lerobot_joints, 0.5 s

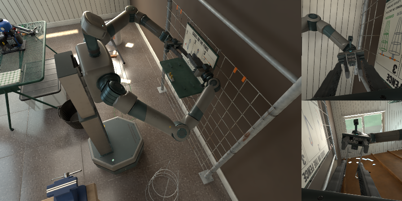R joints 52 39 -30 92 139 -63 -43, 638 -123 1239, -1 99 11, -96 -4 28, 32. L joints 97 37 -106 104 32 22 74, 622 -72 1200, 9 -100 -2, 96 9 -27, 55. Torso joints 733. Base. Camera 17 -855 1959, 25 55 -80, 92 -40 1
{"right_j1.pos": 51.8, "right_j2.pos": 39.2, "right_j3.pos": -29.9, "right_j4.pos": 92.1, "right_j5.pos": 139.0, "right_j6.pos": -62.6, "right_j7.pos": -43.2, "right_grip.pos": 25, "left_j1.pos": 96.9, "left_j2.pos": 36.9, "left_j3.pos": -105.9, "left_j4.pos": 104.0, "left_j5.pos": 32.2, "left_j6.pos": 22.0, "left_j7.pos": 73.5, "left_grip.pos": 43, "t1.pos": 732.9, "forward.pos": 0.0, "left.pos": 0.0, "turn_left.pos": 0.0}

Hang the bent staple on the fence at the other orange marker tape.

{"right_j1.pos": 58.9, "right_j2.pos": 52.3, "right_j3.pos": -33.1, "right_j4.pos": 100.2, "right_j5.pos": 122.0, "right_j6.pos": -66.9, "right_j7.pos": -51.6, "right_grip.pos": 17, "left_j1.pos": 107.1, "left_j2.pos": 37.8, "left_j3.pos": -113.7, "left_j4.pos": 106.3, "left_j5.pos": 28.8, "left_j6.pos": 18.7, "left_j7.pos": 78.0, "left_grip.pos": 43, "t1.pos": 733.0, "forward.pos": 0.0, "left.pos": -0.1, "turn_left.pos": 0.0}
